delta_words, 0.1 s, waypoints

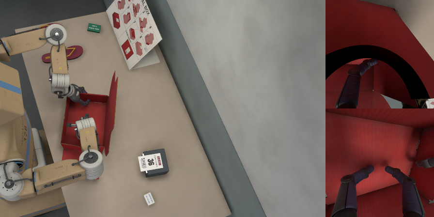R -62 1734 610, 1 93 37, 1 -37 93, 26, tips 0 -22 146, 0 20 147. L -69 1726 753, 56 82 13, -20 -2 98, 5, tips 0 11 144, 0 -11 145. Base. Camera 1760, 18 91 38, 98 -19 0

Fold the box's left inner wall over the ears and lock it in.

R right 4 down 4 near 1 ccw 3 open 15t500486504i500500500 L up 2 away 3 ccw 1 close 5t500493497i500511496 B501500500
